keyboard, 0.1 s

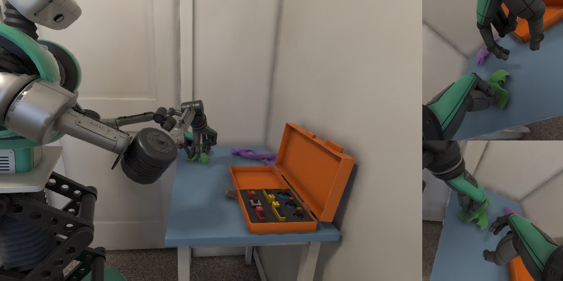R -27 339 882, 0 100 -1, 43 1 90, 45, tips 15 17 124, 24 77 125, 7 77 125, -10 41 66, -22 39 60. L -87 396 986, 9 100 1, -97 9 -22, 0, tips 16 -47 124, 25 -48 125, 6 -46 125, -10 -43 56, -22 -41 51. Base. Camera 1175, 1 31 95, 100 -3 0

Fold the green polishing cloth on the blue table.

L> r2
